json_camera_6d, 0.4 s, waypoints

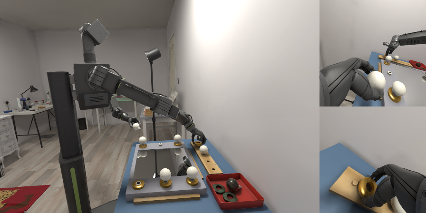R 264 248 1020, 4 98 20, 99 -2 -11, 47, tips 12 9 105, 20 69 106, 5 69 105, -8 33 49, -18 33 44. L -176 146 1102, 42 69 -59, -87 13 -47, 43, tips 13 -10 104, 21 -65 105, 5 -65 105, -8 -36 47, -18 -35 43. Base. Camera 506, -4 -98 -20
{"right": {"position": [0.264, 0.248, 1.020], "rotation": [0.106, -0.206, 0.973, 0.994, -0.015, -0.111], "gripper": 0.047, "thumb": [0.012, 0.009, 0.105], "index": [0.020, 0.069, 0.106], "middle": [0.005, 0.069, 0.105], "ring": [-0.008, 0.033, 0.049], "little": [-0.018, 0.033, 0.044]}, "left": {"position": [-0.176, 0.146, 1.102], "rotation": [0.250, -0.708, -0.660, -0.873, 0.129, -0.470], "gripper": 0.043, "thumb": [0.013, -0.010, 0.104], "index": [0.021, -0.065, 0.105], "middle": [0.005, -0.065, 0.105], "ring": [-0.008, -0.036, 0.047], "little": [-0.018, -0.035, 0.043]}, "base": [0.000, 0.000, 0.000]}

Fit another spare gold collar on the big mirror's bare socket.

{"right": {"position": [0.226, 0.168, 1.002], "rotation": [-0.047, -0.385, 0.922, 0.999, -0.041, 0.033], "gripper": 0.032, "thumb": [0.014, 0.024, 0.103], "index": [0.019, 0.061, 0.105], "middle": [0.005, 0.062, 0.104], "ring": [-0.008, 0.034, 0.047], "little": [-0.018, 0.034, 0.043]}, "left": {"position": [-0.176, 0.146, 1.101], "rotation": [0.251, -0.708, -0.661, -0.873, 0.130, -0.470], "gripper": 0.028, "thumb": [0.014, -0.029, 0.102], "index": [0.020, -0.056, 0.103], "middle": [0.005, -0.056, 0.103], "ring": [-0.009, -0.036, 0.047], "little": [-0.018, -0.034, 0.043]}, "base": [0.000, 0.000, 0.000]}
